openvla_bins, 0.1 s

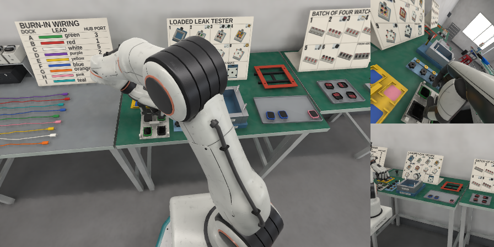R -118 -46 805, 2 60 80, 100 -9 4, 19, tips 24 38 155, 24 95 157, 9 62 98, -14 58 87, -30 56 78. Base. Head -6 54. Camera 673, 0 -59 -81

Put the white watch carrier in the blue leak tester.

128 128 127 128 128 128 35 128 128 128 128 128 128 128 127 129 128 129 130 128 128 128 128 128 128 128 128
